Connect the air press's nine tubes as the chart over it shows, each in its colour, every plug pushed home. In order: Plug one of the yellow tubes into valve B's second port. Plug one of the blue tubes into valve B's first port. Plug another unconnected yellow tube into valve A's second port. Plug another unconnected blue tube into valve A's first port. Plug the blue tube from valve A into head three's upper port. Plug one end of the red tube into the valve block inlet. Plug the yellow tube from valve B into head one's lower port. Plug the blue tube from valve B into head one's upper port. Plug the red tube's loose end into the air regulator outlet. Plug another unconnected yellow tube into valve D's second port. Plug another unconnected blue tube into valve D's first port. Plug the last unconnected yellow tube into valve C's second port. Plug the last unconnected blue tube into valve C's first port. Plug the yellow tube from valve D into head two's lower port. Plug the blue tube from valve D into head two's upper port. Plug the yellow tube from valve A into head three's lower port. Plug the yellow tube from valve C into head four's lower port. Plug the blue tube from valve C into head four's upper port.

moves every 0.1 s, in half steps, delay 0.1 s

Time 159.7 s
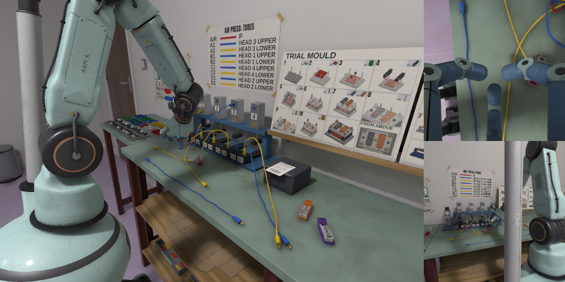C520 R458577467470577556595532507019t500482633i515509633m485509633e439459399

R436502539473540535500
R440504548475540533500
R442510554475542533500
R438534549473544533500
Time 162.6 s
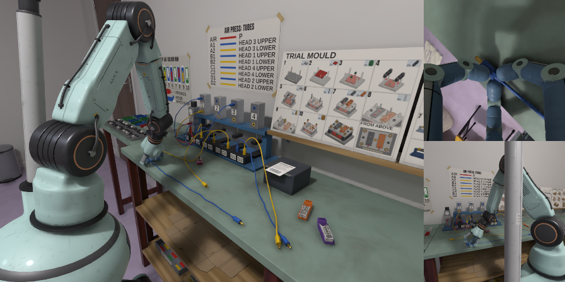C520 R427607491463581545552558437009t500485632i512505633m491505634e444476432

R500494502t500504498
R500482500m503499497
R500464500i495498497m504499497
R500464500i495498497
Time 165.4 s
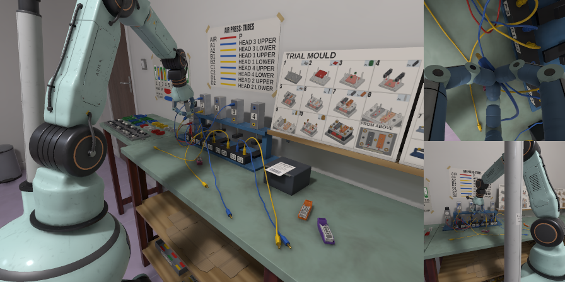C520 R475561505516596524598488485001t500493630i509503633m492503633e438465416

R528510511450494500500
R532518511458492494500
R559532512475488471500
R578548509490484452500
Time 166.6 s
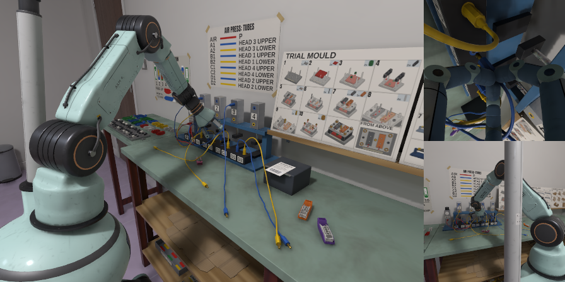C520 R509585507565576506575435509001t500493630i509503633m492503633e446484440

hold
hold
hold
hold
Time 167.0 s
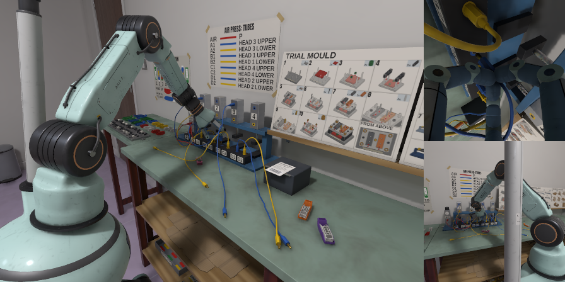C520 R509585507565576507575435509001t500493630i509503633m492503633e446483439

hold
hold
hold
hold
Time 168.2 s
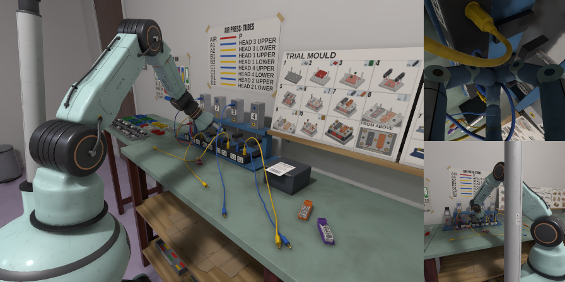C520 R510588506570571505571430510001t500493630i509503633m492503633e446486442

R500512500
R500512500
R500514500
R500514500
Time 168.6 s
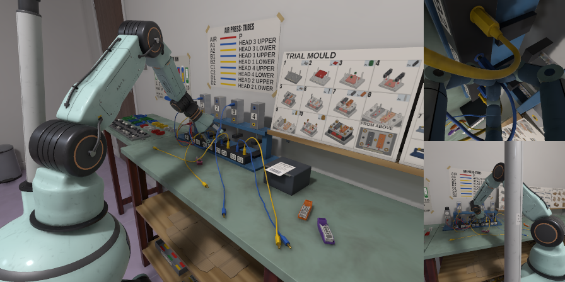C520 R510589507570571505571430510001t500493630i509504633m492504633e446487443

R500516500t500506497i486493489m514493489
R500518500
R500520500
R502522500m515492489
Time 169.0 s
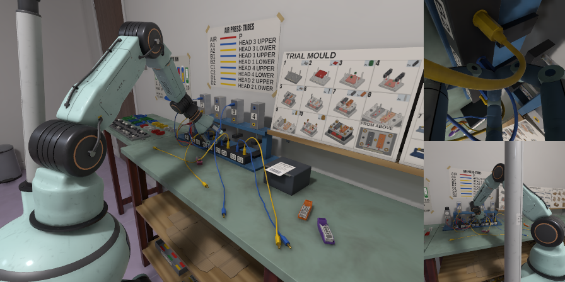C520 R510591507570571505570430510001t500495630i509505633m492505633e446488443

R502520500
Rt500505497
hold
hold
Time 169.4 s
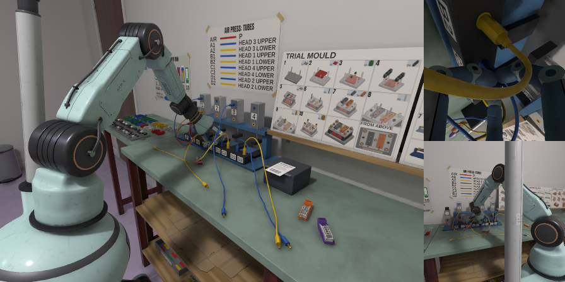C520 R510591507570571506570430510001t500495630i509505633m492505633e447488444

R502508500t500504498i487492490m513492490
R500498500t500498500i494496494m506496494
R500496500t500491502i503501498m497501498
R500496500t500489502i506504499m493504499
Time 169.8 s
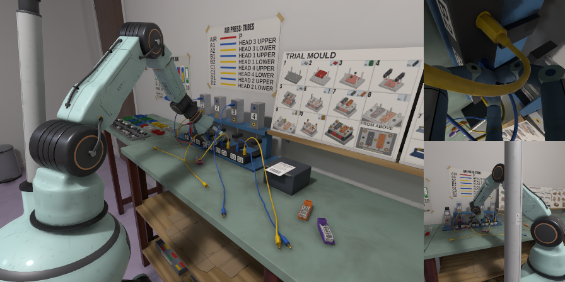C520 R510591506570571505571430510003t500491630i509504632m491504632e446487443

R500492500t500491502i507505500m493506500
R496488500t500495501m495504501
R480476499i502501501
R460462498498500500500
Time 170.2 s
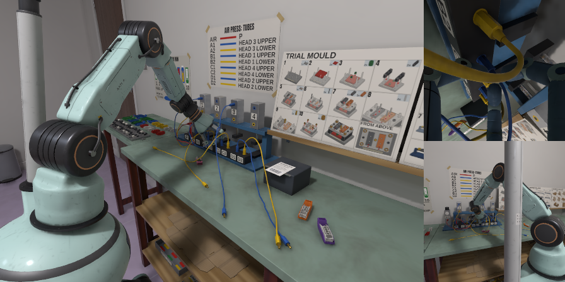C520 R508588506570571505571430510019t500483632i516509632m485509632e445485442

R442442494490500500500
R427426487482500501500m499501501
R423420469476498501500m499500501
R424422451472498503500m500499500
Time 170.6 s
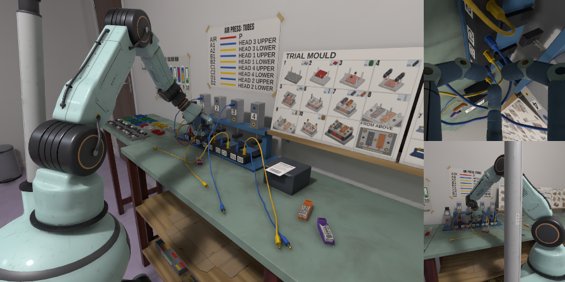C520 R493573503570572498571432519020t500482632i515509633m484509633e437477436

R425422435468498505500m501499500
R427426423464496507500
R435432417460496512500
R440434410459496516500
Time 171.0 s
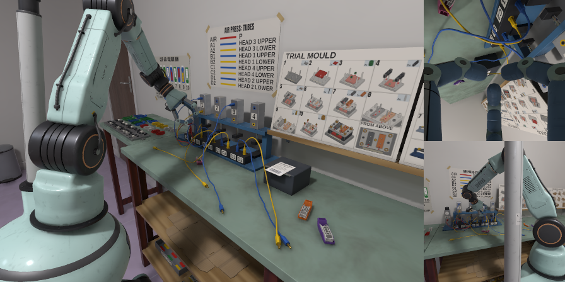C520 R477557486566573483573443538019t500482632i515508633m485509633e431467423

R458444404461496518500
R478450391459496522500
R505464384459494526500
R529478381461492530500
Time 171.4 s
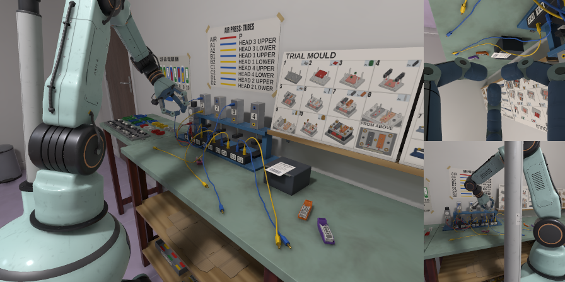C520 R472547462556575465577468555019t500482632i515508633m485508633e430460409

R551494388465492531500
R570504393467492535500
R580512401469492537500
R584516404474490539500
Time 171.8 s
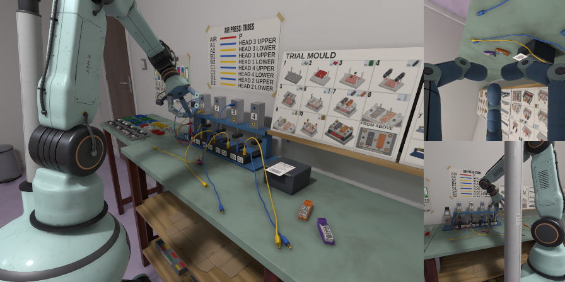C520 R485547439539577450577503564019t500482632i515508633m485508633e433458400

R588522404478488541500
R590526408484488541500
R594528410488488541500
R597532414492486540500
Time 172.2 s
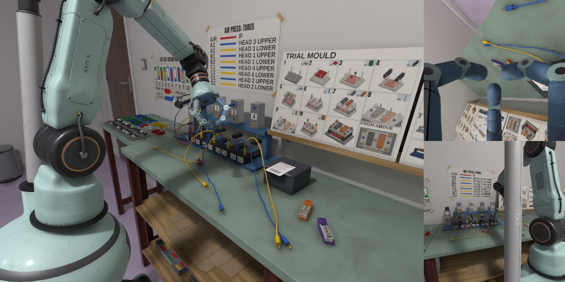C520 R504552419519580443565533569019t500482632i515508633m485508633e439460401

R599536416496484538500
R599540420497486536500
R601546424499486534500
R599550428503486532500
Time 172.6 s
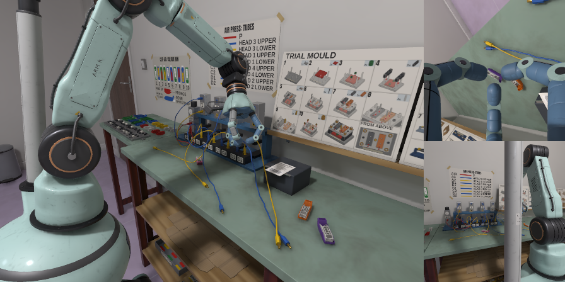C520 R524561402502582443545550574019t500482632i515508633m485508633e456467404

R595558426505486528500
R587564428507488524500
R570568437507490520500
R552570444505490516500
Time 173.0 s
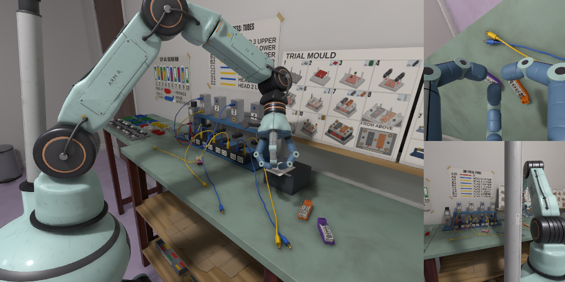C520 R543576386489584447526554580019t500482632i515508633m485508633e475480402

R532562455504492510500
R517550469504496506500
R507528484
hold
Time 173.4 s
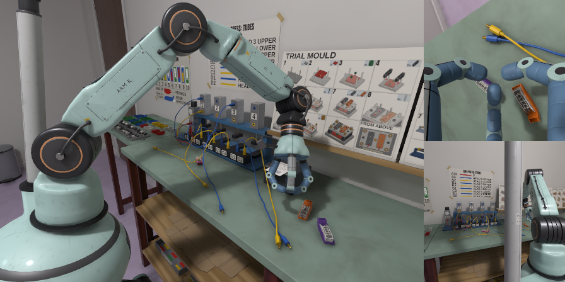C520 R547584380486585449522553582019t500482632i515508633m485508633e483487400

hold
hold
R493510486518496507500t500488501i510506500m490506500
R487520473537492515500t500485502i513508501m487508501
R485524467549490514500t500488501
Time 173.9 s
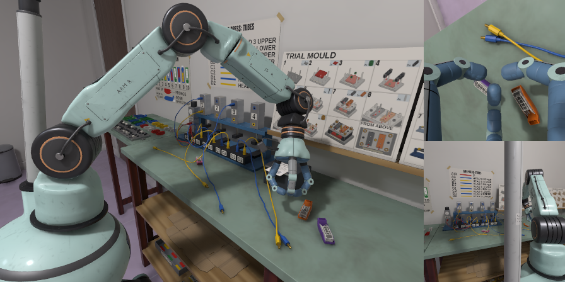C520 R546586379484588456518546587031t500475633i520511633m480511633e483485396

R487526469554490510500
R487526473554490500500
R487528475554492490500
R487532477547496480500m499500500
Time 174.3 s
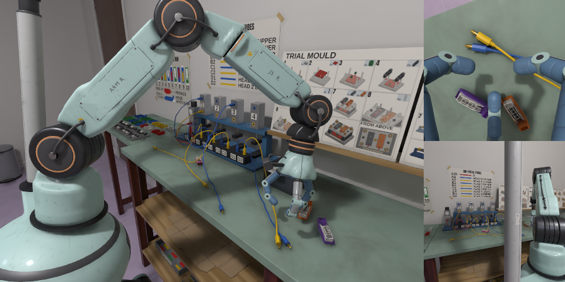C520 R543592373483598492509510599049t500467634i528516634m472516634e482482384

R487536477539498474500
R487536477525498477500
R489530480511500484500
R494518490
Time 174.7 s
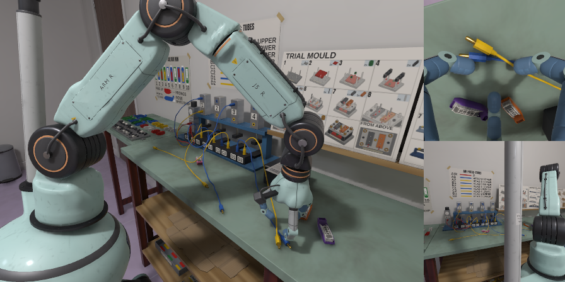C520 R541600369499599516507484598049t500467634i528516634m471516634e480480377

hold
hold
hold
R500512502
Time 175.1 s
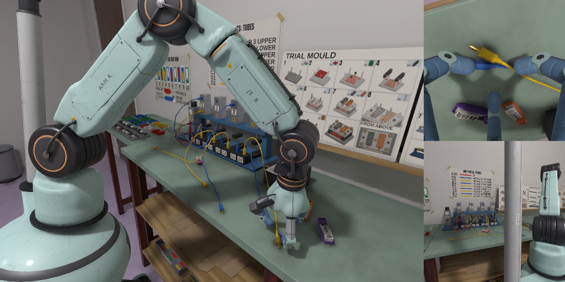C520 R540602368501599517507483598049t500467634i528516634m471516634e480480377

R500522504502500500500
R500524504
R500520500
R500514500
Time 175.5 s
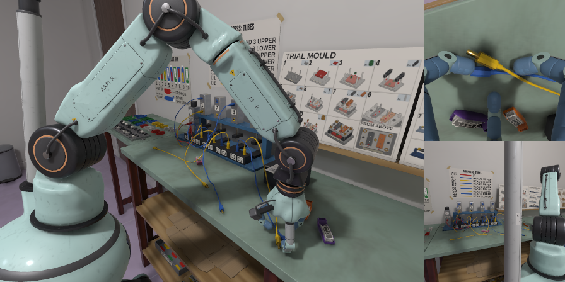C520 R540606369501598518507482598050t500467634i528516634m471516634e483483377

R500506500
R494502502
R490500504
R484500507
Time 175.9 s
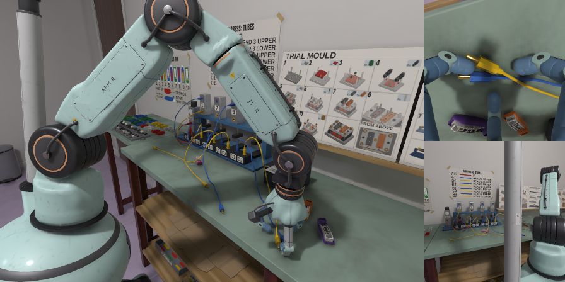C520 R539607369501598518507482598050t500467634i528516634m471516634e483483377

R476500509
R472500511
R472500511
R482496507
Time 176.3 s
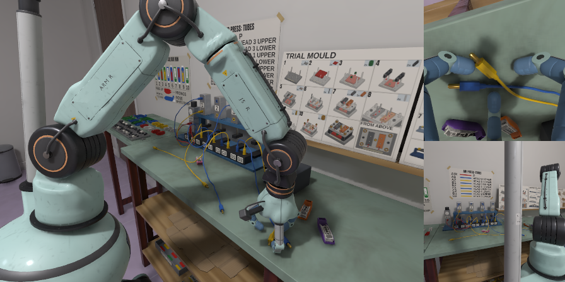C520 R533607372501598518507482598050t500467634i528516634m471516634e480480378

R494492502
R500482500
R502474498
R500482500
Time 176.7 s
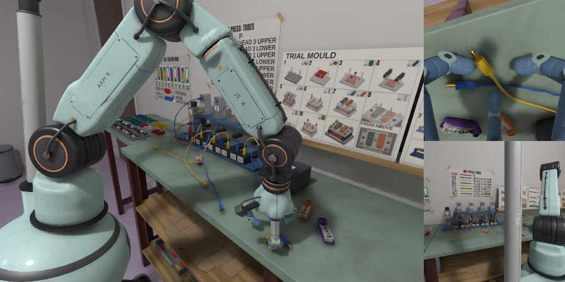C520 R533603372501598518507482598050t500467634i528516634m471516634e478478379

R500494500
hold
hold
hold
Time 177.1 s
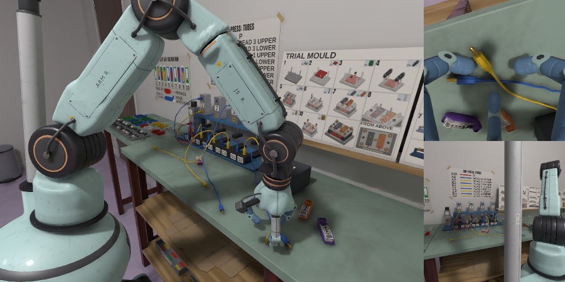C520 R533602372501598518507482598050t500467634i528516634m471516634e477477379

hold
hold
hold
R502492506492502510500t500512499i490494499m510494499
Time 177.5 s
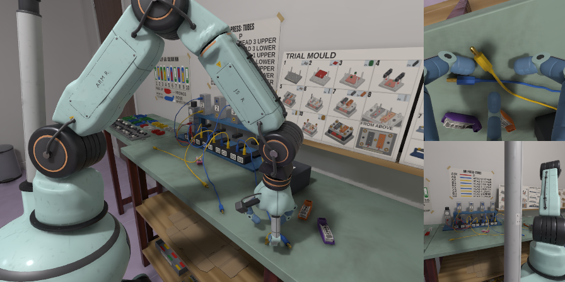C520 R533602372501598518507482598050t500467634i528516634m471516634e477477379

R506484510483504523500
R508484512471506527500i491495499m509495499
R506490510461508528500t500506499i495497499m506497499
R506494512453510520500t500501499i499499499m502499499
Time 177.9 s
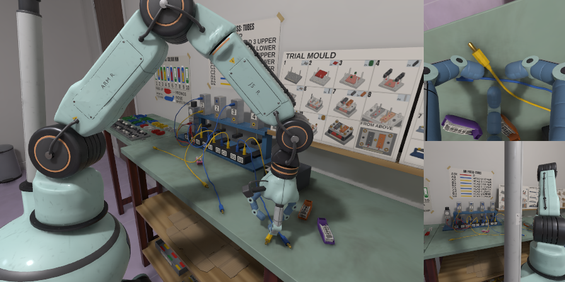C520 R534599373481598494514509599024t500480632i518510633m483510633e481481385

R507498514448510510500t500503498i496497497m505498497
R505502516446510500500t500499500i499499499m501499499
R505508514446508494500t500502498i494497497m505497497
R505512514453506488500t500501501i499500501m500500501
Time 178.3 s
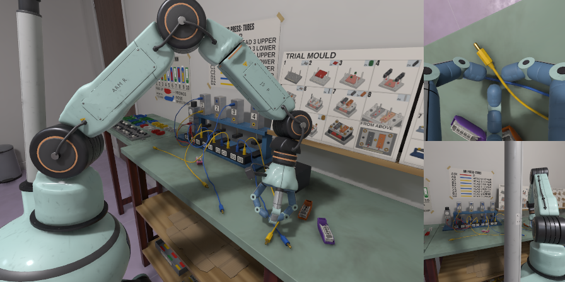C520 R535599375479590462520542588019t500481631i515508631m485508631e484486395

R502516512465504485500t500502499i497499499m503499499
R500512508480502491500t500501501i502501502m499501502
Rt500502499i497498499m503498499
R500500500500500498500t500500502i502501502m498501502
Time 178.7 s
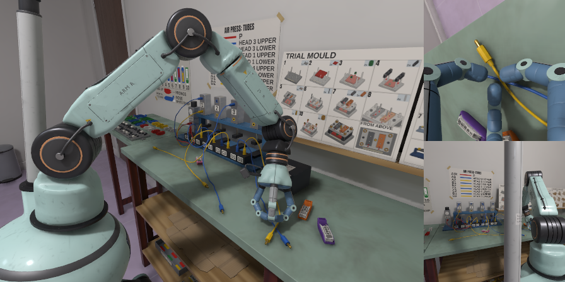C520 R535602376484584447525555580016t500483631i514508631m487508631e485489401

Rt500499501
Rt500499501
hold
R500502496
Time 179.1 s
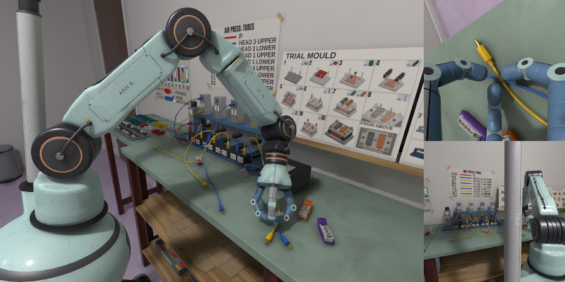C520 R535601376485584448525554580019t500483632i515509633m485509633e485488401

R495512480500502502500
R491520466500506502500
R491522468
R493520478
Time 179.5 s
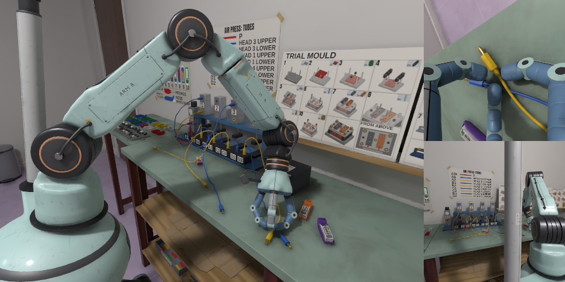C520 R534605371482584448527555579019t500483632i515509633m485509633e486490398

R496516488
R500512496
R500508500
hold
